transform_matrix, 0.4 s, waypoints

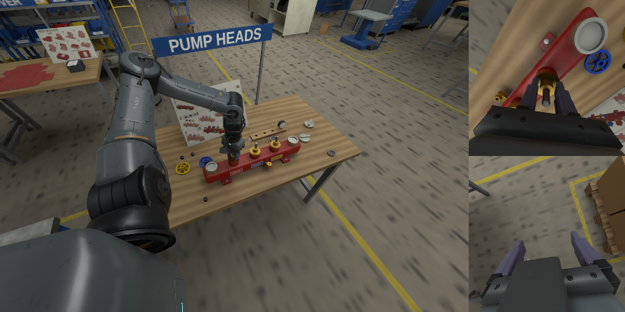R 348 -219 848, 48 0 -88, 0 -100 0, 94. L 307 564 956, 0 0 -100, -62 79 0, 33. Base. Head 75 52. Camera 180 73 1593, 16 60 -78, 96 -26 0
right matrix: 0.880 0.002 0.476 0.348 0.000 -1.000 0.003 -0.219 0.476 -0.003 -0.880 0.848; gripper: 0.094
left matrix: -0.787 -0.617 0.002 0.307 -0.617 0.787 0.001 0.564 -0.002 0.000 -1.000 0.956; gripper: 0.033
base: 0.000 0.000 0.000
head: 1.305 0.900

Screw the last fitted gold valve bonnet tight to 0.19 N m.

left matrix: -0.791 -0.612 0.002 0.308 -0.612 0.791 0.000 0.564 -0.002 -0.001 -1.000 0.956; gripper: 0.010
head: 1.304 0.901
